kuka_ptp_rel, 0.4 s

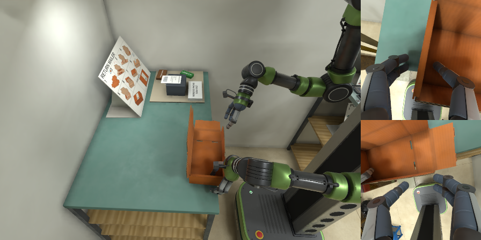R joints 5 -19 124 50 -84 93, 413 -140 972, 32 15 -94, -14 -97 -20, 50, tips 0 -34 145, 12 33 147, -12 33 146. L joints -9 -13 105 38 -62 82, 488 114 887, 49 4 -87, 5 -100 -1, 49, tips 0 34 145, 12 -33 146, -12 -32 147. Torso joints 739. Base. Camera 590 497 1646, 5 -69 -73, -100 -5 -2

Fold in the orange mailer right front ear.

R: PTP_REL {A1 3.58, A2 -0.50, A3 -4.68, A4 -2.24, A5 -0.17, A6 -1.17}
R: GRIP(49.6)
L: PTP_REL {A1 -0.05, A2 -0.05, A3 0.02, A4 -0.01, A5 0.06, A6 0.02}
